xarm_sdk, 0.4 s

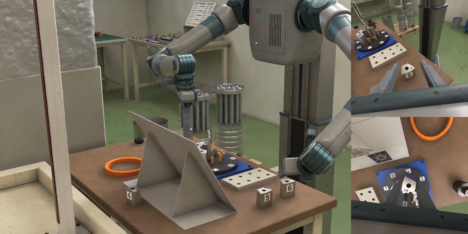R 545 6 147, 0 0 -100, -41 -91 0, 38. L 417 434 91, -43 -74 -52, -87 49 1, 65. Base. Camera 1532 1497 725, -51 -81 -28, -84 54 -3
right.set_servo_cartesian([544.6, 6.5, 146.9, 179.7, -0.1, -24.0])
right.set_gripper_position(250)
left.set_servo_cartesian([417.4, 434.1, 91.2, 179.2, -58.8, -118.9])
left.set_gripper_position(435)
base.move(0.0, 0.0, 0.0)

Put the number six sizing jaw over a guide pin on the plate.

right.set_servo_cartesian([498.4, 84.2, 143.0, 179.7, -0.1, -22.9])
right.set_gripper_position(0)
left.set_servo_cartesian([413.0, 430.6, 91.6, 179.4, -43.7, -133.4])
